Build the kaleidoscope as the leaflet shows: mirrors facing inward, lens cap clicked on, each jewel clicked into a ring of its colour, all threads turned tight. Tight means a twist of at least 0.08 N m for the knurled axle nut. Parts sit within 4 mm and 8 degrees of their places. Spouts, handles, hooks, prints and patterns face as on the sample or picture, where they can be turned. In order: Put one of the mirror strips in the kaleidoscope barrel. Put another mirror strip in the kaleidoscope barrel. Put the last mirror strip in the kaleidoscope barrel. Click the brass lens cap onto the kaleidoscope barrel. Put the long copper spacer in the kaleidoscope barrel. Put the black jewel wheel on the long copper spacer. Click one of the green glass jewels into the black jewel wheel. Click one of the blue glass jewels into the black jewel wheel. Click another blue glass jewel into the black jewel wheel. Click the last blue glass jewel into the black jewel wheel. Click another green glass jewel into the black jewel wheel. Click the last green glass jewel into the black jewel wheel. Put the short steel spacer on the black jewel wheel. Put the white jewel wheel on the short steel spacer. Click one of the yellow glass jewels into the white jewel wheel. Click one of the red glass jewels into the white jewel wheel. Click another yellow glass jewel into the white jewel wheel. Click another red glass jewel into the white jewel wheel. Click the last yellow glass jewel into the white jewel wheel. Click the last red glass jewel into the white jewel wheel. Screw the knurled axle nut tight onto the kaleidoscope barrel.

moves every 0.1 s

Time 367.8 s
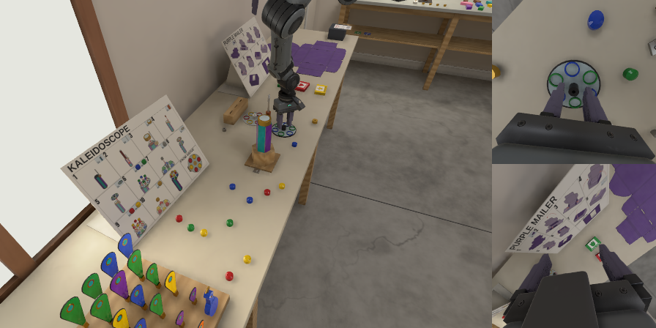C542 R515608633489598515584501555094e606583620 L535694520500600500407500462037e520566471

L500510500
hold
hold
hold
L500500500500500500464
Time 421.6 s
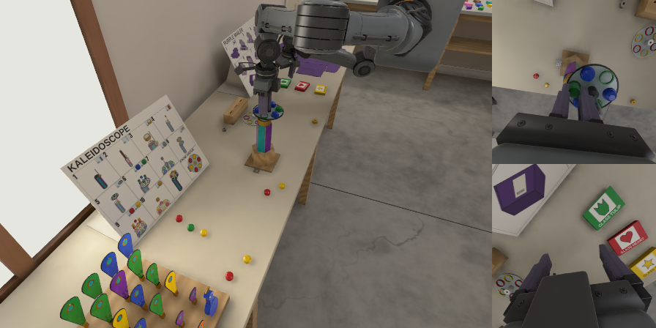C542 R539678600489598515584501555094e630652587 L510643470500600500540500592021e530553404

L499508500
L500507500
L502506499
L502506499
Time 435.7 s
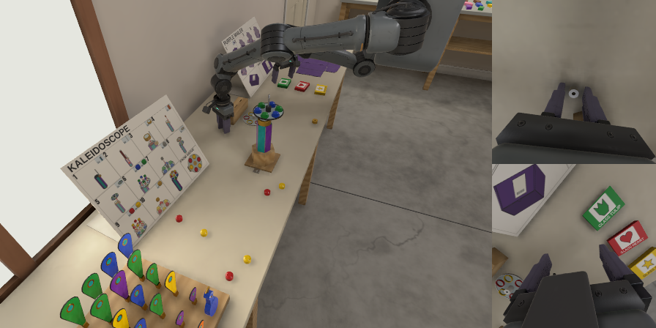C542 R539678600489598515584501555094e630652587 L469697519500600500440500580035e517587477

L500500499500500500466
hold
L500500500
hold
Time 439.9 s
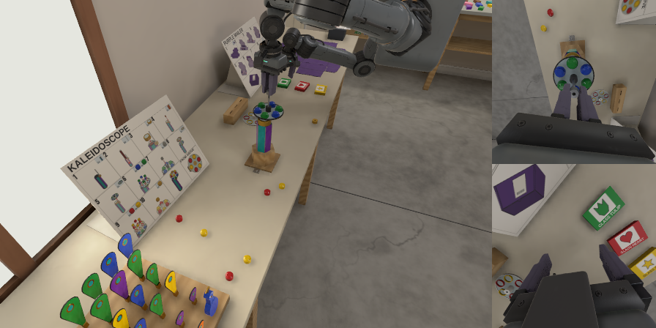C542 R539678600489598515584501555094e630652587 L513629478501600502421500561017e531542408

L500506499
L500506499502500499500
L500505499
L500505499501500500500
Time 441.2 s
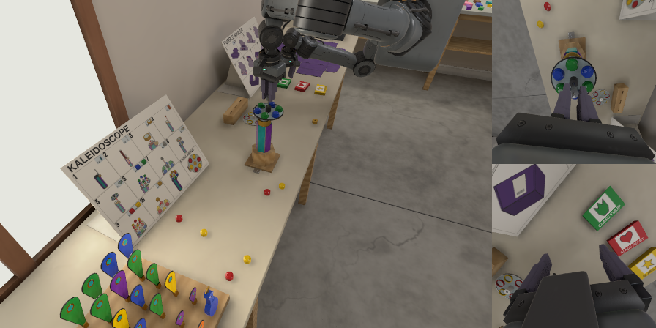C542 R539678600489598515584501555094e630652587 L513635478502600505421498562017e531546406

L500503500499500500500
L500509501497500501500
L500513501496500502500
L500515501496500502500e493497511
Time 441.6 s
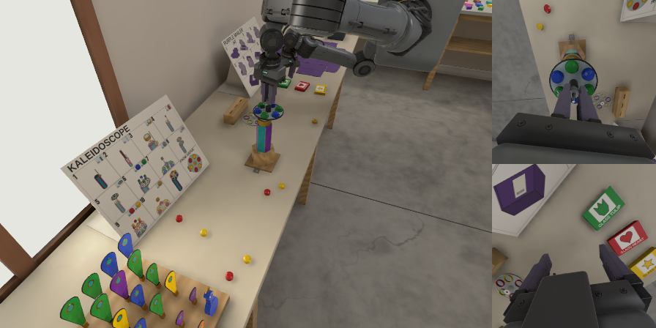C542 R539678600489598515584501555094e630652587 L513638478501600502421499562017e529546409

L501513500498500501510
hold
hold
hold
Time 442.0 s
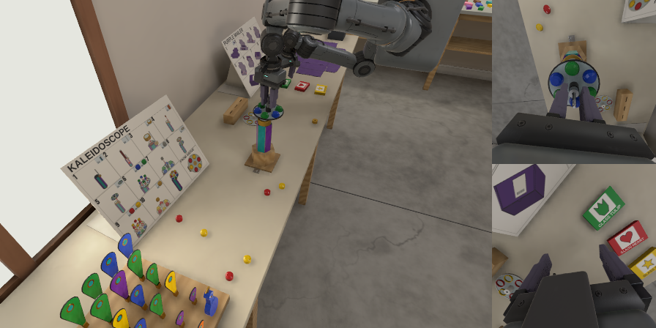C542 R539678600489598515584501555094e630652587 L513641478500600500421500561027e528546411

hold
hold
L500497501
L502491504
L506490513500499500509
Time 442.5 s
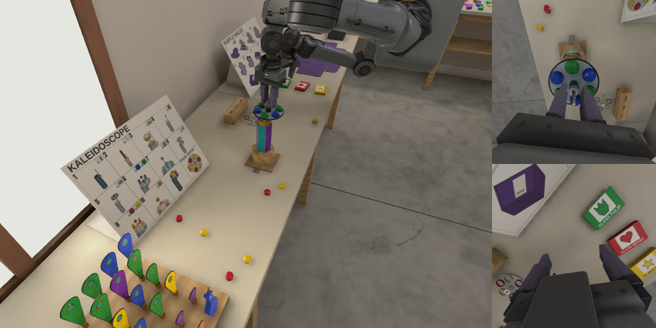C542 R539678600489598515584501555094e630652587 L514640479500600500421500561027e528545412

L512494527500498500500
L517500538500497500500
L517506544500496499500e483493545
L511513544500495499500
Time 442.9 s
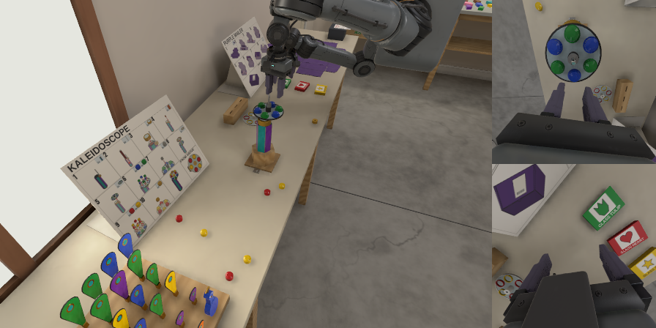C542 R539678600489598515584501555094e630652587 L519639492500600500419500559036e522542426

L501522541500495500500
L494530537501496500500
L489535533501496500500
L486537531500496500500
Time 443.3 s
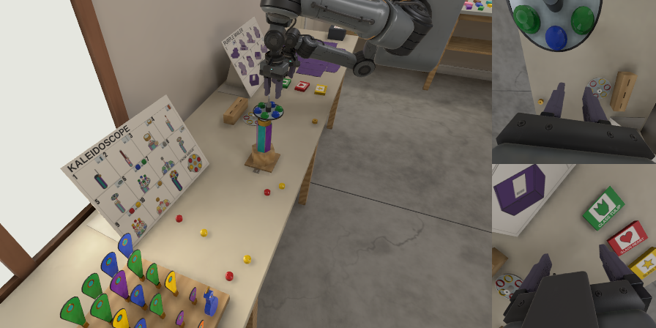C542 R539678600489598515584501555094e630652587 L520650509501600500415501553036e516548446

L484537530500496501500e493522537
L484536530501496501500e496522535
L485536530501496500500e498525535
L485537529500496500500
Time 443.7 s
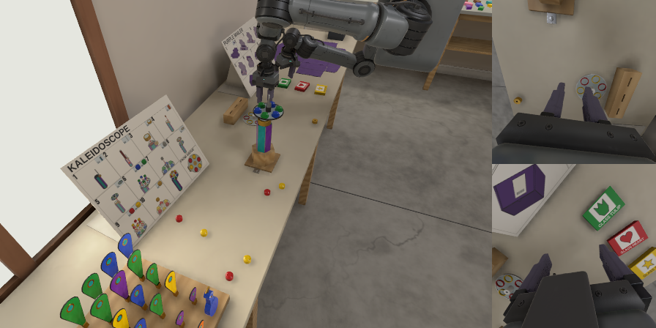C542 R539678600489598515584501555094e630652587 L513666523500600500412500547036e514559462

L484537529500496501500
L485536529501496501500
L486534527501496501500
L487528523500497501500
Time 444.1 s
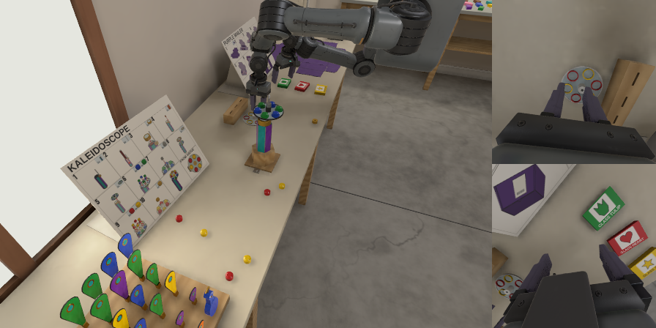C542 R539678600489598515584501555094e630652587 L506684538500600500409500541036e516572477

L490520517500498500500
L494512510
L497505503500499501500
hold
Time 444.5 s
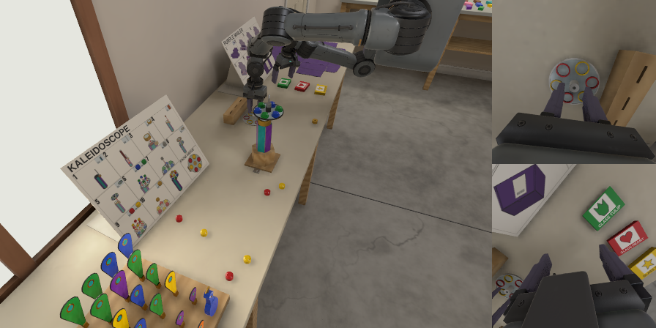C542 R539678600489598515584501555094e630652587 L504690543501600500408501539036e518578484

hold
hold
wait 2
L500500499
hold
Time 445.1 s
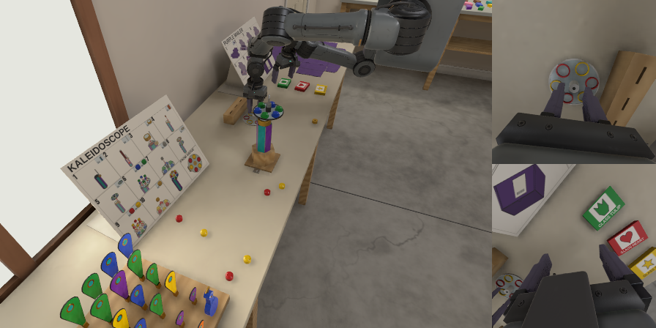C542 R539678600489598515584501555094e630652587 L504690543500600500408500538036e518578483

hold
hold
L499506499
L499512499
L500513499
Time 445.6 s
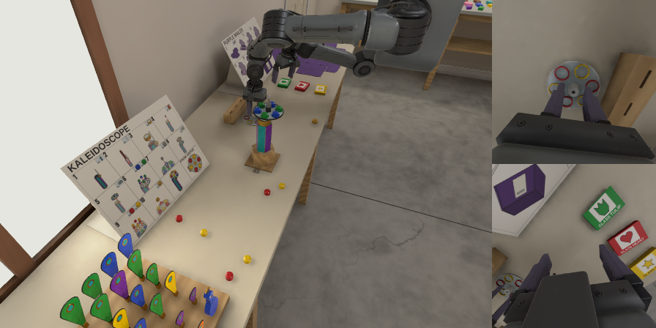C542 R539678600489598515584501555094e630652587 L503693542500600500408500538036e518580484

L501510500e502504504
L500506500
hold
hold
L500500500500500500464
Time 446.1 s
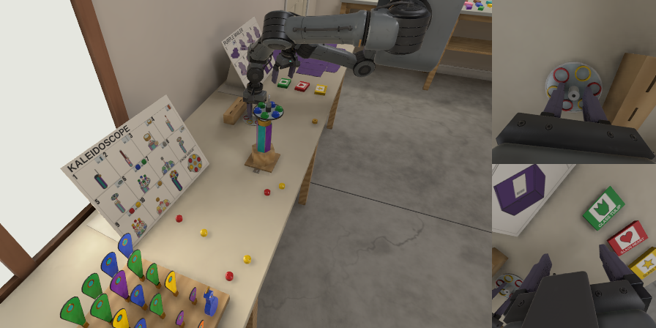C542 R539678600489598515584501555094e630652587 L503696542500600500408500538036e519581485

hold
hold
hold
hold
hold
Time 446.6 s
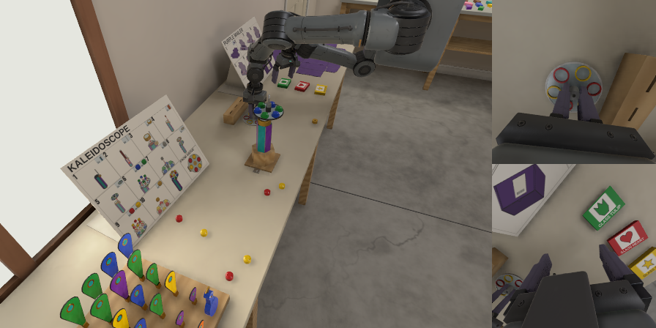C542 R539678600489598515584501555094e630652587 L503696542500600500408500538019e519581485

hold
hold
L500498500
L500491499
L500482496
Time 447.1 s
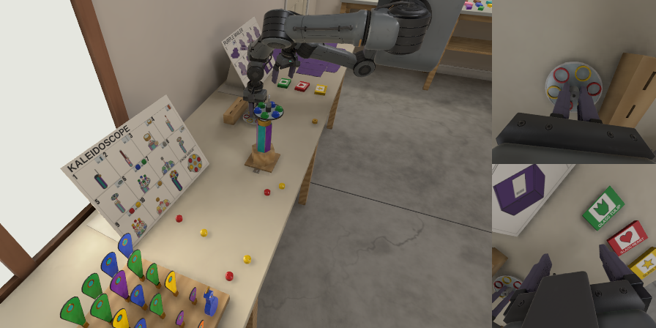C542 R539678600489598515584501555094e630652587 L503693542500600500408500538019e519580484

L501472488500499500500
L503464480500497500500
Re500501500 L504459476500497499500e491468468
L504457474500497499500e494466468
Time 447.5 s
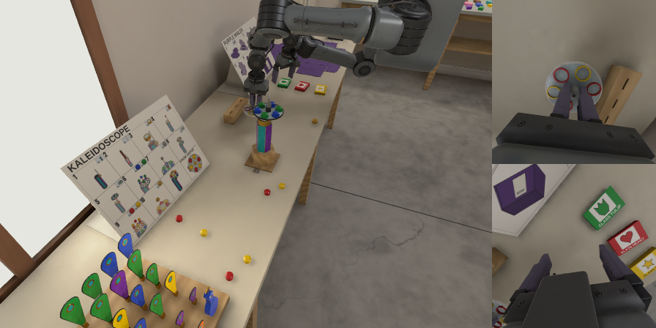C542 R539678600489598515584501555094e630652587 L504679534500600500407500536019e515569473

L505455474500497499500
L505455474499497500500
L504456473499496500500
L504456473500496499500
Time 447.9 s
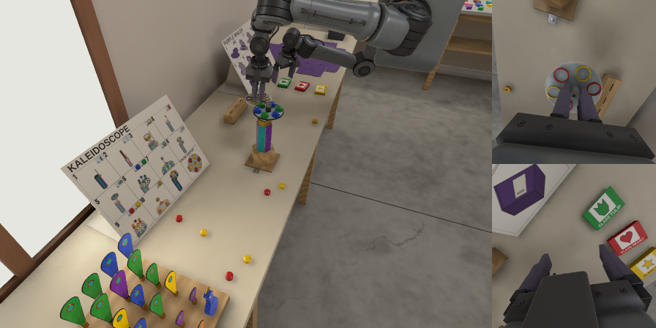C542 R539678600489598515584501555094e630653587 L506659523499600500405499531019e514555458

L504456473500497499500
L505456474499497500500e508473469
L505456474499497500500e511472470
L504456474500497499500e513475469
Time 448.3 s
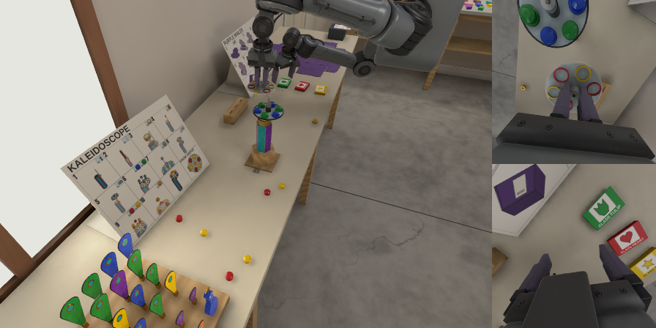C542 R539678600489598515584501555094e630652587 L509637509499600500403499526019e517544442

L504457473500496499500e517472470
L504459471499496500500e519473471
L506468465499496500500e520481465
L507481458500496499500e522487460
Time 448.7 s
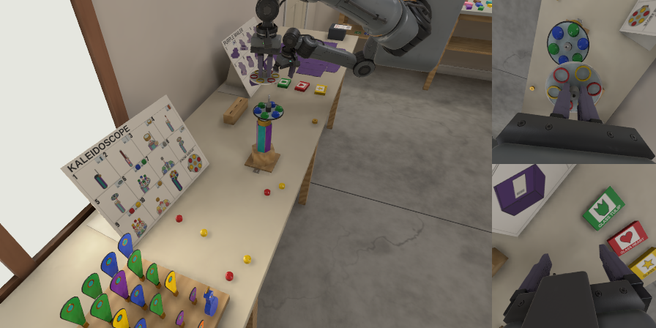C542 R539678600489598515584501555094e630652587 L511622495499600500402499520019e525533428

L507497456500497499500e520497459
L507509459500497500500e515509463
L505513470
L503511483499499500500
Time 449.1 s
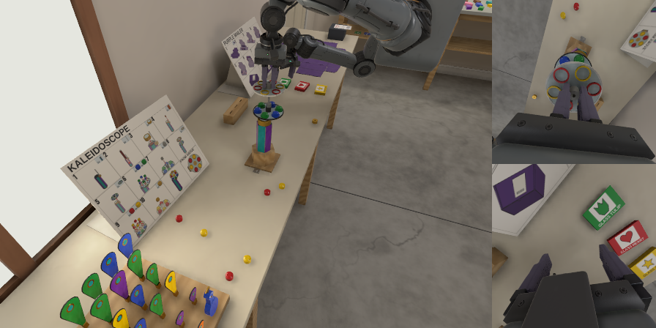C542 R539678600489598515584501555094e630652587 L513625479500600500401500516019e532536411

L501508493
L500505498
hold
hold
hold
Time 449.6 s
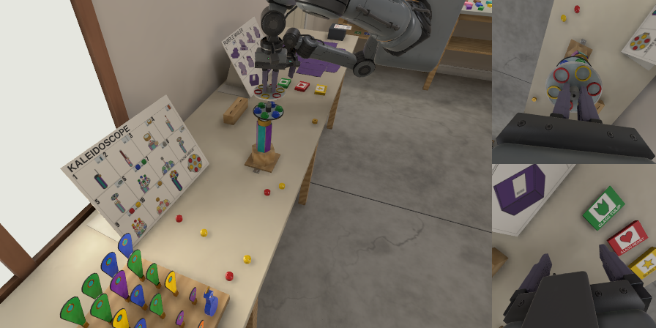C542 R539678600489598515584501555094e630652587 L514627478500600500401500516019e532537410

L499500500501500500500
L499503499502500499500
L499505499502500499500
L500505500502500499500
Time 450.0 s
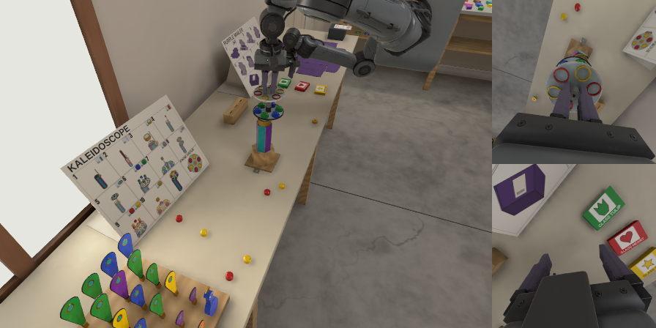C542 R539678600489598515584501555094e630652587 L513628478501600501401501516019e532539409

L500504500502500499500
L500504499502500499500
L499505499502500500500
L499505499
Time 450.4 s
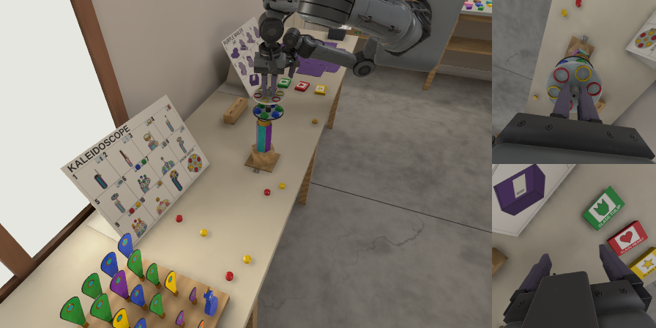C542 R539678600489598515584501555094e630652587 L513630478502600505401501516019e533541407

L500504499
L500504499
L499505500
L499505500
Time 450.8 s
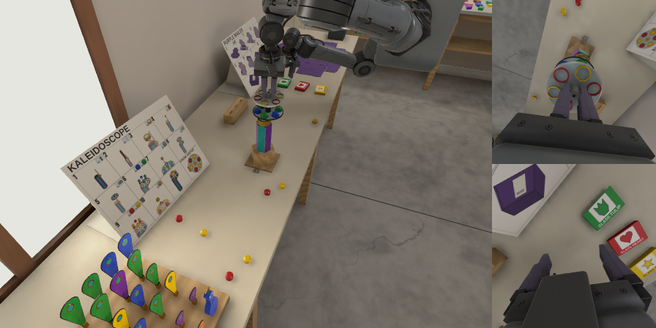C542 R539678600489598515584501555094e630652587 L513632478502600505401501516019e532542407

L500503500
hold
L500500499
hold
hold
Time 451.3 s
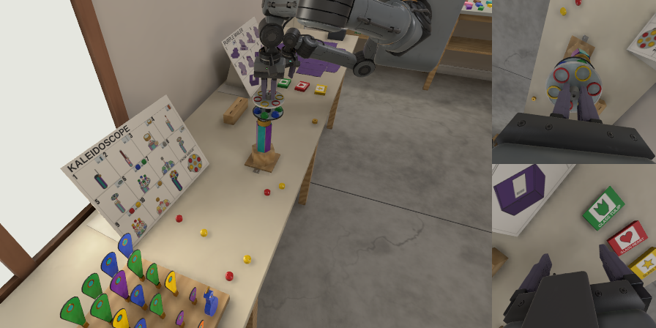C542 R539678600489598515584501555094e630652587 L513633478502600505401501516019e532542407

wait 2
L500503501499500500500
L500506501497500501500
L500508501496500501500
L500509501497500501511
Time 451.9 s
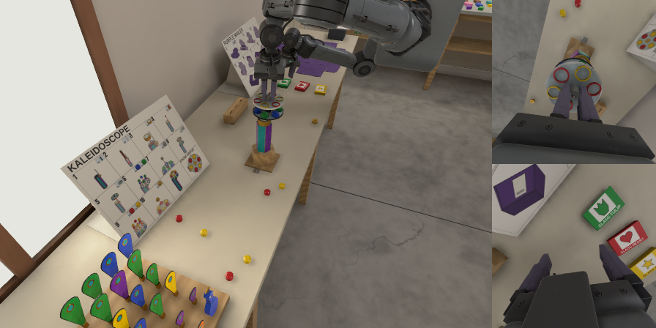C542 R539678600489598515584501555094e630652587 L513635478501600501401501516019e530542410

L500506500
hold
hold
hold
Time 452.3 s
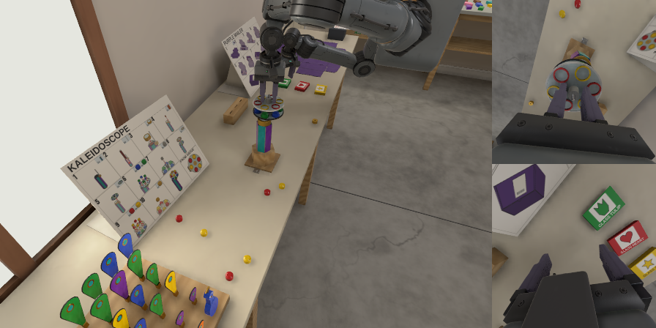C542 R539678600489598515584501555094e630652587 L513637478500600500401500516030e529542411

hold
L500499499
L498492497
L495485492500500500509e508493493
L488483478
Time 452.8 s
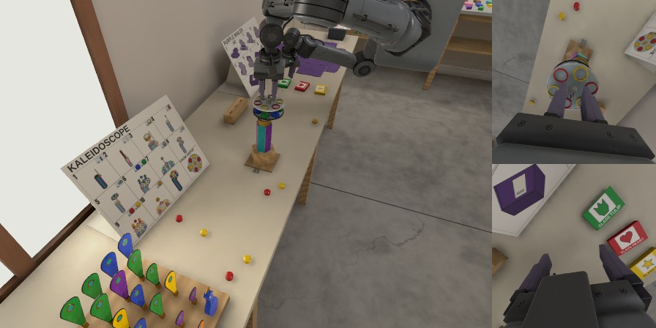C542 R539678600489598515584501555094e630652587 L512634476500600500401500516030e531541409

L482487465
L486501459499499500500
L494517459
L505532467e514525475
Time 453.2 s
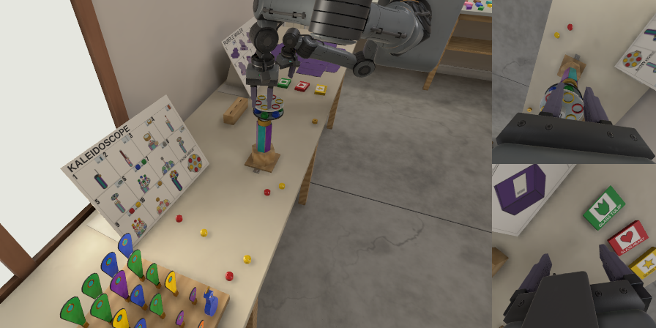C542 R539678600489598515584501555094e630652587 L506634460500600500401500515039e538547397

L513543475e511530479
L516548480e510536481
L517548481e512537482
L517547480500499500500e515534483
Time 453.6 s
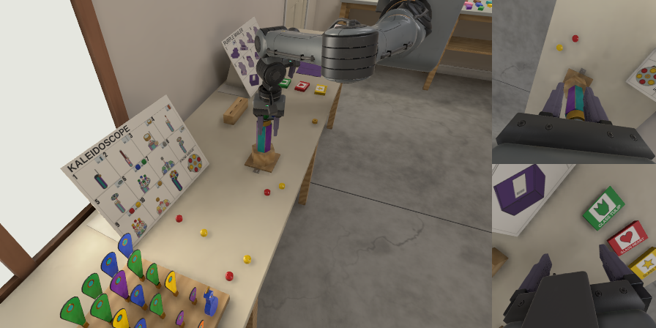C542 R539678600489598515584501555094e630652587 L513654450501600500401501515039e543562388

Re500501500 L516547479e517529485
L516547480e517523487
L516546480e516516490
L516544481500499501500e514513492
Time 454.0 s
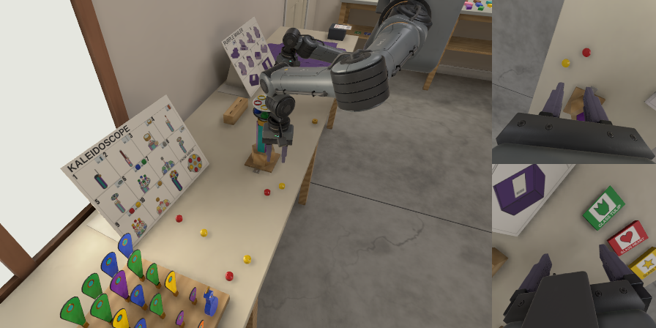C542 R539678600489598515584501555094e630653587 L520675440501600500401501514039e550573383

L515541482e510509495
L511532486e506507497
L507521491e504505498
L503510496
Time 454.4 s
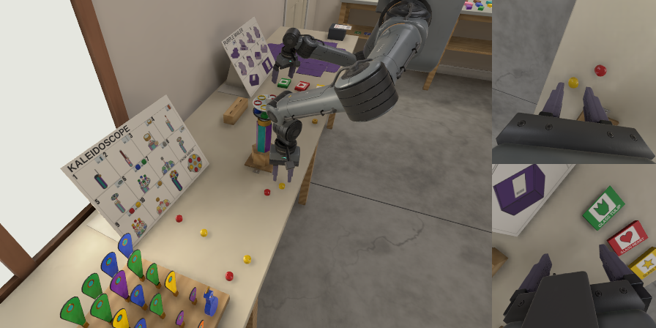C542 R539678600489598515584501555094e630652587 L525689434500600500401500513039e553576381

hold
L500500500
hold
L500501500
L500507500
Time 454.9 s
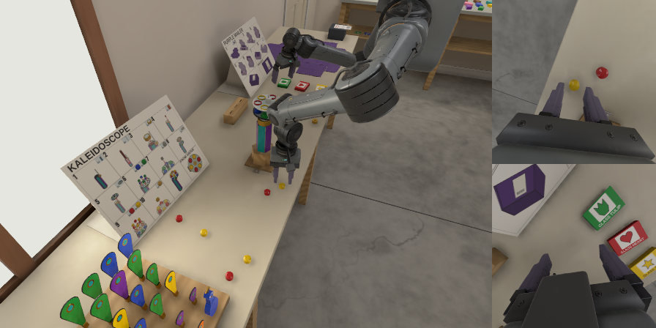C542 R539678600489598515584501555094e630652587 L525690434500600500401500513039e553576381

L500514499
L500514499
L499510499
L500505500
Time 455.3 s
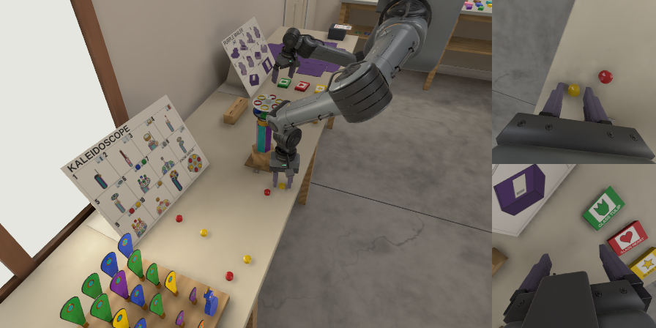C542 R539678600489598515584501555094e630652587 L525695433500600500401500513039e550578383

L500502500
hold
L500500500500500500462
hold
hold
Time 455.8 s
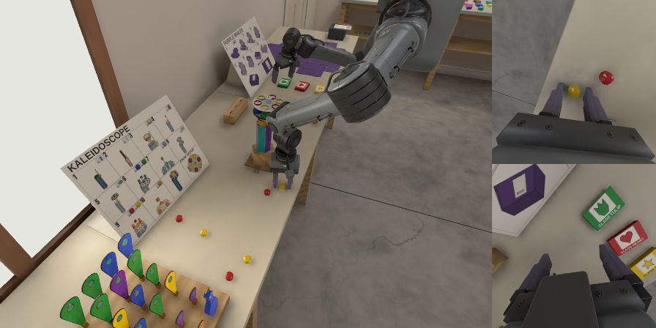C542 R539678600489598515584501555094e630652587 L525696433500600500401500513039e550578383

hold
hold
hold
L500498500
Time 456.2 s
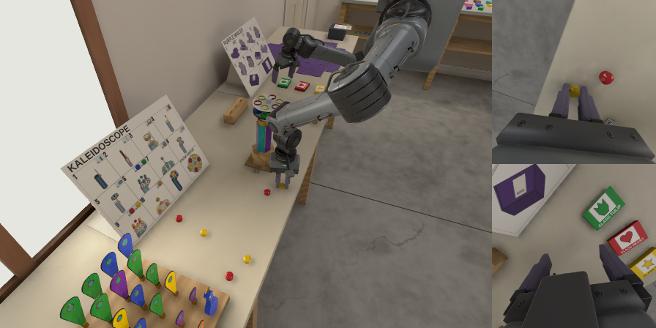C542 R539678600489598515584501555094e630652587 L525696433500600500401500513021e550578383

L499491501
L499481503
L500469509500498500500
L500458514500496500500
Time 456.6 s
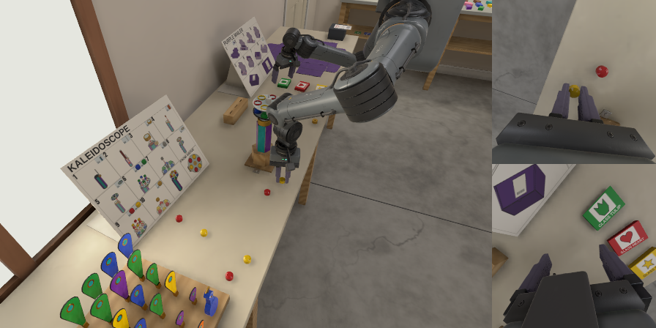C542 R539678600489598515584501555094e630652587 L525690434500600500401500513021e553576381

L499452517500496499500
L498451518500496499500
L498450519500496500500
L499452518500496499500
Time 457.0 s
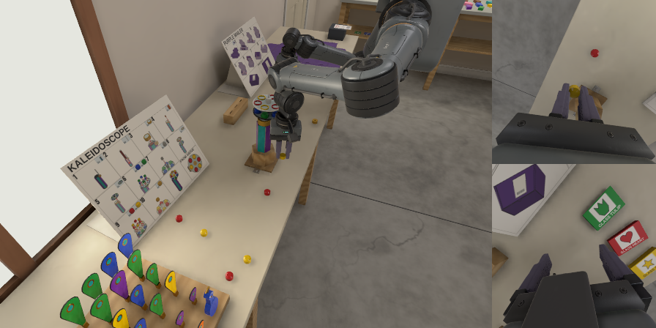C542 R539678600489598515584501555094e630652587 L524666443499600500400499506021e553573380

L500465513500497499500
L500479508499498499500
L500485506500498500500
Re501500500 L500486507e495492503
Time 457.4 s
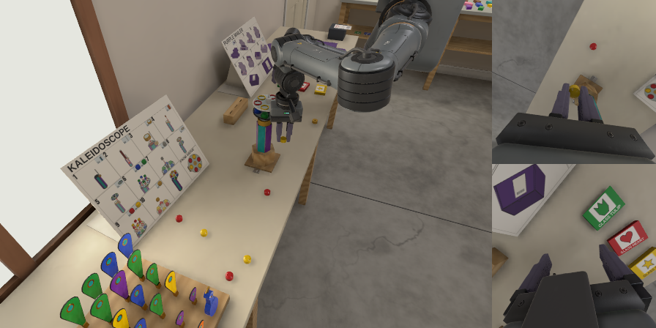C542 R539678600489598515584501555094e630652587 L524654447500600500400500502021e551571382

Re501500500 L500485506500499500500e494487504
L499485506e495486504
L499483507500498499500e494485505
L499475511500497499500e492477507
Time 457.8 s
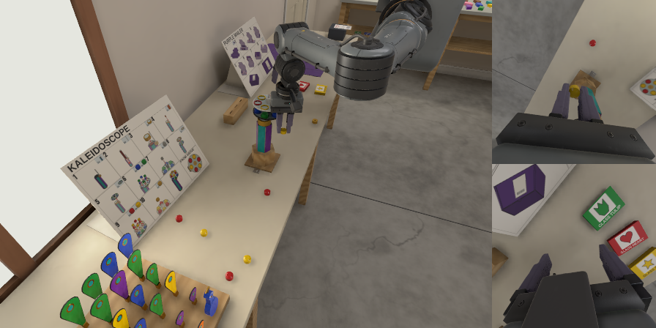C542 R539678600489598515584501555094e630652587 L524647450500600500400500500021e549565384

L499466514500497500500e492470510
L498464522500497500500e487464517
L498469535500495500500e478460529
L497479545500495500500e472461540
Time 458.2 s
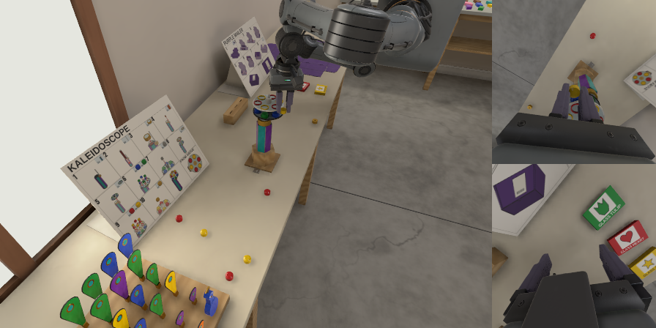C542 R539678600489598515584501555094e630652587 L524633460500600500400500494021e542549392

L497490548500496499500e471468544
L498499542501497499500e476480539
L498505529501498500500e484490527
L499506516
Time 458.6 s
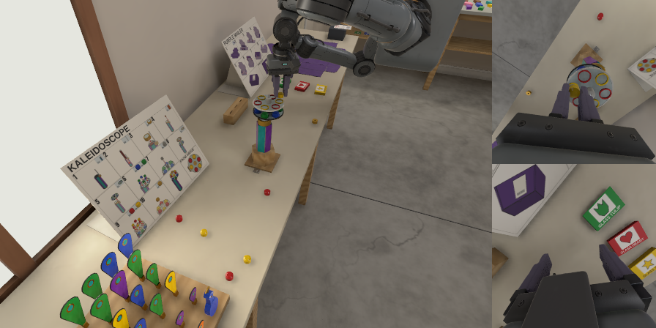C542 R539678600489598515584501555094e630652587 L523631478500600499401500489021e532539409

L500504506501499500500
L499502501
hold
L500501500
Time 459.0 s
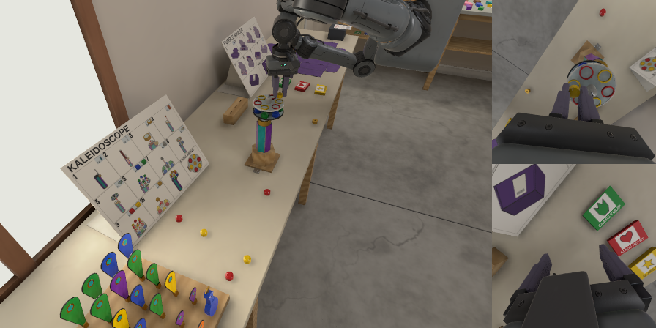C542 R539678600489598515584501555094e630652587 L523632479500600500401500488021e531539410

hold
hold
L500505499
L500510500
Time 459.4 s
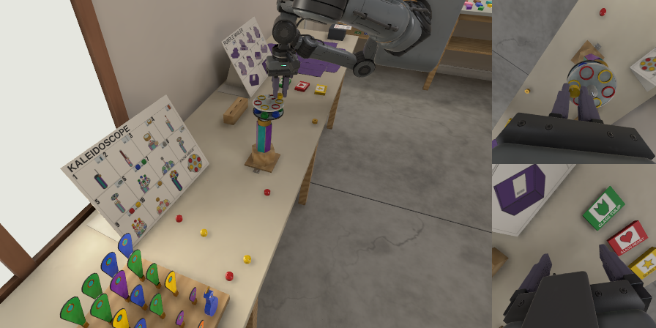C542 R539678600489598515584501555094e630652587 L523634479500600500401500488021e531540410

L500510500
L501508500
L501507499
L501506499
